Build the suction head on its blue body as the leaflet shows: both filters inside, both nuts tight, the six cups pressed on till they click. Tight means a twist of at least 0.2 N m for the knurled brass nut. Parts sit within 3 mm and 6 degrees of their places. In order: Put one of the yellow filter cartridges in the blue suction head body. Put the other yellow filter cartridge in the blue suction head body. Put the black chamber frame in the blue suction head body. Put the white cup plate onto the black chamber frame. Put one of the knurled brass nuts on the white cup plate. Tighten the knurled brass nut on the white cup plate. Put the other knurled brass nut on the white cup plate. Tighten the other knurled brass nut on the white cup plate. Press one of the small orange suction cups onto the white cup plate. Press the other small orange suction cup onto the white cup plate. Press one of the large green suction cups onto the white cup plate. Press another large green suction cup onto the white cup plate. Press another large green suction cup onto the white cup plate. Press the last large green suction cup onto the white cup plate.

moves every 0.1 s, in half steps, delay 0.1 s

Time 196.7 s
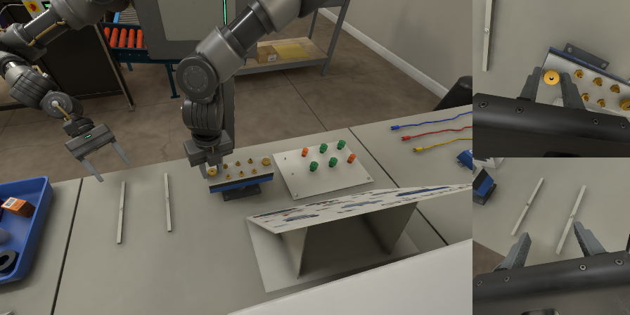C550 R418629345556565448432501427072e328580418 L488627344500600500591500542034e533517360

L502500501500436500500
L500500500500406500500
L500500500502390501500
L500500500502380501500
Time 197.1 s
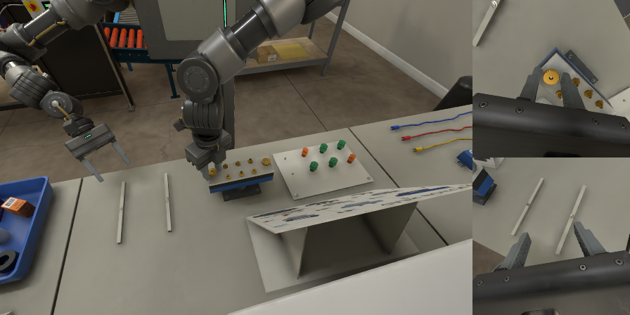C550 R418629346556565448432501427072e328580418 L488627344500600500563500578034e535520359

L500500500500378500500
L500500500500378500500
L500500500500380500500
L500500500500380500500
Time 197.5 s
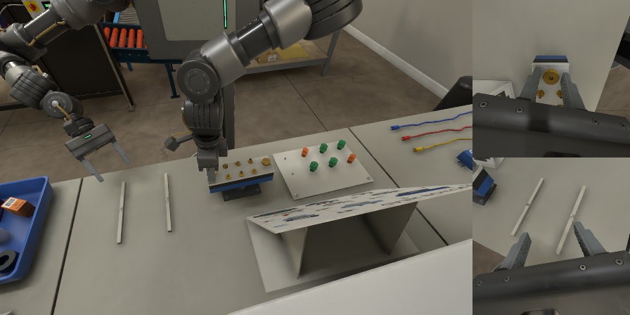C550 R418629346556565448432501427072e328580418 L488627344499600500487500599034e539525358

L500500500501378498500
L500500500501378498500
L500500500500378500500e508524497
L502500501500380500500
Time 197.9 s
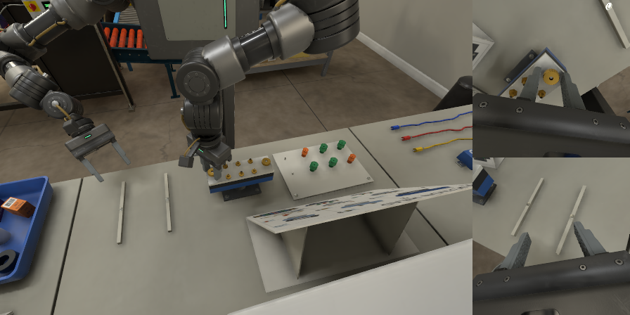C550 R418629346556565448432501427072e328580418 L488627344500600500425500566034e541531357

L502500501500380500500e507508499
L500500500500378500500e500502500
L500500500500378500500e500500500
L499500502502378501500e497494501
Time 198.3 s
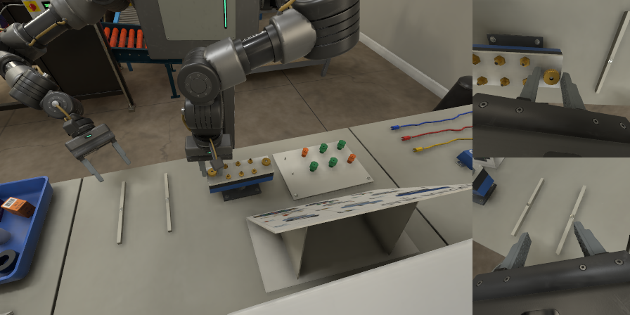C550 R418629346556565448432501427072e328580418 L488627344499600500402499481034e542534356

L500500500502380501500
L500500500500380500500e496498500
L500500500500380500500e496502500
L502500501501380498500e496496500
